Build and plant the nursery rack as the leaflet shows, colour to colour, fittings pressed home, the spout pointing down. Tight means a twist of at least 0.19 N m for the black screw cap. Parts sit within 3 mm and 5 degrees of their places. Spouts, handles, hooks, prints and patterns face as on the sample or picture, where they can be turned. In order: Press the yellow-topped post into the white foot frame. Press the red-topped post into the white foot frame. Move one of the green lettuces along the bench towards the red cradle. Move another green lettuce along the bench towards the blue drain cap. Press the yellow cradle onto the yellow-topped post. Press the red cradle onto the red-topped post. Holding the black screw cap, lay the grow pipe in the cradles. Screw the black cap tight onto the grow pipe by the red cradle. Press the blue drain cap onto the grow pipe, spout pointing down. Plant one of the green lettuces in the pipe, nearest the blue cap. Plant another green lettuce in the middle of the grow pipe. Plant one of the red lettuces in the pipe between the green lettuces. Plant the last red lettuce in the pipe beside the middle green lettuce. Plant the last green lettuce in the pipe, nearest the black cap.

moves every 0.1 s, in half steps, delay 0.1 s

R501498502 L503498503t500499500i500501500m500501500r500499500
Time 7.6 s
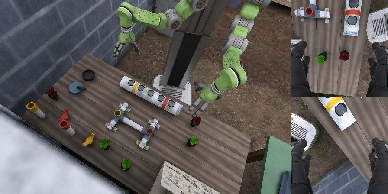C561 R491698438502597476410491458126t518426647i518574647m482574647r482426647e559661478 L583683348476597506546506589126t518574647i518426647m482426647r482574647e631644411

R495496504501498504500t500506500i500494500m500494500r500506500 L506500498496502498500t500494500i500506500m500506500r500494500
R484494509502496509500t500512500i500489500m500489500r500511500 L512504490492504496500t500488500i500512500m500512500r500488500
R460490515506494516500t500511500i500489500m500489500r500511500 L523510478479510491500t500489500i500512500m500511500r500488500
R436486523511490525500t500509499i500490499m500490499r500510499 L537518466469514485500t500491500i500511500m500511500r500489500
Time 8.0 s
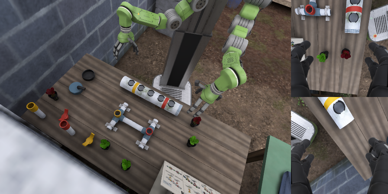C561 R489698439498597477411488456114t518435647i518565647m482565647r482435647e559661478 L585684347478598502548509587113t518565647i518435647m482435647r482565647e631645412

R417482529513486534500t500506500i500489500m500489500r500511500 L546522456462518480500t500494500i500511500m500511500r500489500
R407476532517482538500t500505500i500489500m500489500r500511500 L551520449457522477500t500495500i500511500m500511500r500489500
R402470533519480541500t500505500i500488500m500488500r500512500 L554514446454524473500t500495500i500511500m500511500r500489500
R403466535522480542500t500507500i500489500m500489500r500511500e472502492 L554508449454524471500t500493500i500511500m500511500r500489500
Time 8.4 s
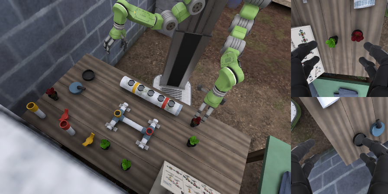C561 R470694445477596486421473445093t518444647i518552647m482552647r482448647e553662476 L595688336491597476562524575092t518556647i518449647m482448647r482551647e633650416

R404460532525480542500t500508500i500489500m500489500r500511500e475498492 L555500451456524469500t500492500i500504500m500504500r500496500
R404454529528480542500t500508500i500488500m500488500r500512500 L555496453457522468500t500491500i500505500m500504500r500495500
R407448523531480542500t500509500i500495500m500495500r500505500 L552490456457522465500t500491500i500504500m500504500r500496500
R412446520533480543500t500509500i500495500m500495500r500505500 L550486457459522464500t500497500i500510499m500510499r500490499
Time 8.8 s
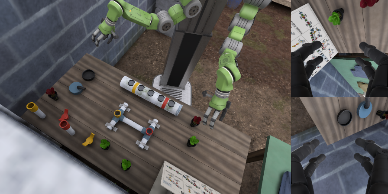C561 R449685452452588498439465429069t518453647i518538647m482538647r482462647e547662474 L606688324505585448579528554074t518546647i518456647m482456647r482544647e635658422

R418444512535478541500t500509500 L548482464462522461500t500479497i500537491m500537491r500463491
R426442505536478540500t500505500i500490499m500490499r500510499 L548478467464520460500t500499500i500499500m500499500r500501500e517522533
R435442495536478540500t500522495i500466489m500466489r500534489 L546476471462520459500t500502500m500490501
R443442488539480540500t500502500i500498500m500498500r500502500 L546474471464520457500
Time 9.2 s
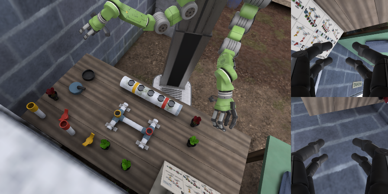C561 R431673454429570509461471413052t518463647i518531646m482531646r482469646e541663472 L616684316516565426593516534047t518536646i518473645m482472645r482527645e638664428

R450442482541480539500t500498501i500510502m500510502r500490502 L545474475465520456500
R458444472541480536500 L543472479467518457500
R465448464541480533500 L540472482468518456500
R472448461541480533500t500499500 L538472486468516453500
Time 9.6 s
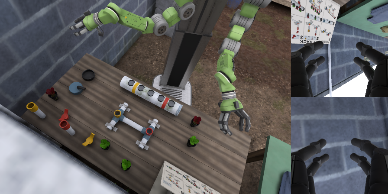C561 R420661449413546514479491403051t518466647i518533647m482533647r482467647e539665469 L624677310521539411598492520066t518541647i518459647m482459646r482541647e643669434

R480450454544480533500 L535470489470516452500
R487452451544480533500 L535470492470516452500
R494456447543480532500 L535468494471516451500
R499458443543480532500 L531468497473514452500
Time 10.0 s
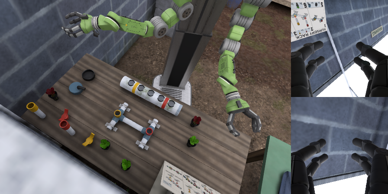C561 R415651439403521512492519402053t518465647i518534647m482534647r482466647e538667467 L631670307519513403592462513066t518541647i518459647m482459646r482541647e647674439

R506462440543480532500 L529466497474514451500
R512468437541480530500 L527466498476514450500
R517472436543482529500 L525470502477516448500
R521474435544482531500 L524468503479516450500
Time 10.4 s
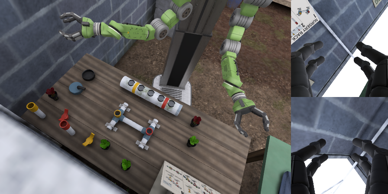C561 R415644427400500502498544410053t518465647i518534647m482534647r482466647e539669465 L636664306511493401576437513066t518541647i518459647m482459646r482541647e650677442

R524480435544480531500 L521468503480516449500
R529486436544480531500 L519468504485514448500
R534490435544482531500 L516472507489514447500
R537494435543482529500 L515472508490514445500
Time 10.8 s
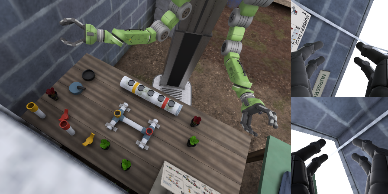C561 R421639411404478483495573432053t518465647i518534647m482534647r482466647e541672465 L640657306492478403545412516066t518541647i518459647m482459646r482541647e654679444

R538496434545480528500 L516476507493514446500
R539496435546480529500 L518480509498514444500
R541502437544480531500 L518484509502512443500e513472497
R542506438543482529500 L519486510503510445500
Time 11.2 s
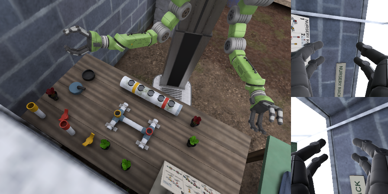C561 R429638395413468462486589458053t518465647i518534647m482534647r482466647e543675466 L642652308474482405508402516066t518541647i518459647m482459646r482541647e657673444

R545512438543482529500 L522488510506508445500
R549516437546480529500 L526488512508508444500
R549524440545480528500 L529490515509506443500
R550528442545480528500 L531490515510506444500
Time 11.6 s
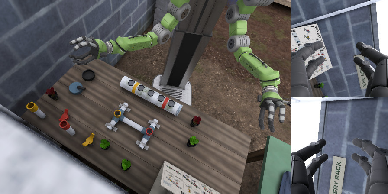C561 R439641381426467441470594485053t518465647i518534647m482534647r482466647e544678466 L646651310464499407469406512066t518541647i518459647m482459646r482541647e659668443

R550532442545478528500 L533488517512504446500
R552536443545478528500 L534488518513504444500
R554540446545478528500 L535488523513502444500
R558544448543478526500 L539488525513502444500
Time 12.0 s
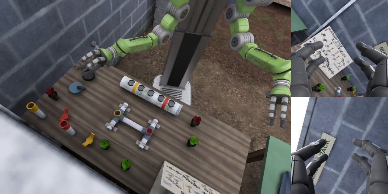C561 R450649368442476422452587509053t518465647i518534647m482534647r482466647e544680466 L653650313466522409434425507066t518541647i518459647m482459646r482541647e661663442

R558548451543476526500 L540488526516502445500
R559550452543474526500 L541486530516502445500
R560552457543474526500 L544484533516502445500
R561556461543474526500e499494496 L544484536517502446500e504486481
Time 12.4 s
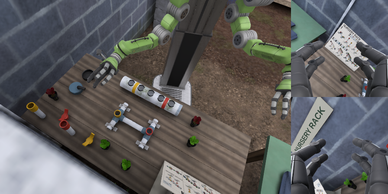C561 R463661357460494409433570525053t518465647i518534647m482534647r482466647e544679465 L662648319478543412410456501066t518541647i518459647m482459646r482541647e662657441

R562560468542472528500e499494496 L544480536519502448500e503490476
R562562471540470526500 L543480535518502450500e502488477
R563560475540470526500 L535482528515502461500e502488480
R561564480542470525500 L525486521511500475500e501496483
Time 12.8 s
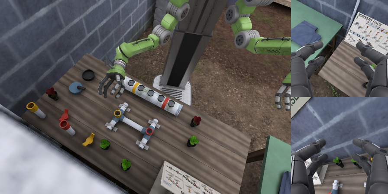C561 R476674349477516404416548527053t518465647i518534647m482534647r482466647e544678464 L672645326495558419400492500066t518541647i518459647m482459646r482541647e662655438

R561566485542470525500 L513492512507500486500
R559566492540470526500 L505496506
R557566499540470526500
R552564506539468525500
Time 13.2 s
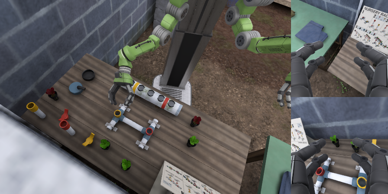C561 R489689347492541409405523519053t518465647i518534647m482534647r482466647e544677461 L674644328501562421400500500066t518541647i518459647m482459646r482541647e662654436

R547560510538470523500
R542558512535472520500
R533544511529478515500
R522528508519484510500
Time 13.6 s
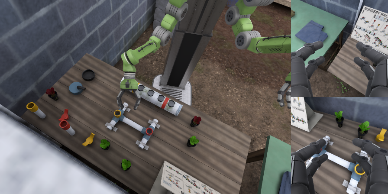C561 R499703349501563422400504502053t518465647i518534647m482534647r482466647e544676459 L674643328501562421400500500066t518541647i518459647m482459646r482541647e662654436

R512514505511492507500
hold
hold
hold
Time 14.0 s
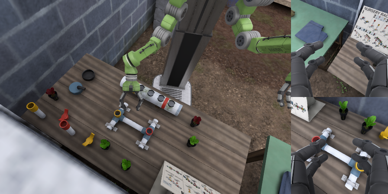C561 R501706349502568427400500497053t518465647i518534647m482534647r482466647e544675457 L674644328501562421400500500066t518541647i518459647m482459646r482541647e662654436

hold
hold
R501496502
L501498504
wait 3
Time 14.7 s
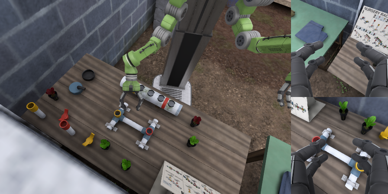C561 R501706349502568427400500497053t518465647i518534647m482534647r482466647e544675457 L674643328501562421400500500066t518541647i518459647m482459646r482541647e662654436

hold
B503495497
B509488492
B515478487
B520470482
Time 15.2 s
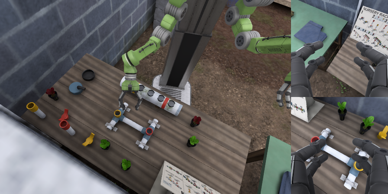C561 R500705350502568427400500498053t518465647i518534647m482534647r482466647e541675457 L673643328500562421400500500066t518541647i518459647m482459646r482541647e659654434

B525463478
B530456473
B534450470
B536446467
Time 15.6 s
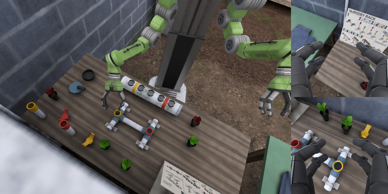C561 R473705349497568427400500504053t518465647i518534647m482534647r482466647e523675453 L644643316495562422400500507066t518541647i518459647m482459646r482541647e640654423

B537444466
B538442465
B539441464
B539442464
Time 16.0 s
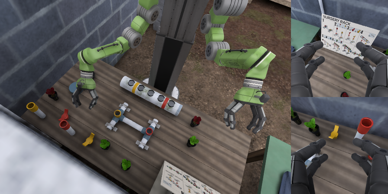C561 R434706352490568428401500514053t518465647i518534647m482534647r482466647e494675451 L601644301487562423401500516066t518541647i518459647m482459646r482541647e607654410

B537444466
B535448469
B532452471
B528459474
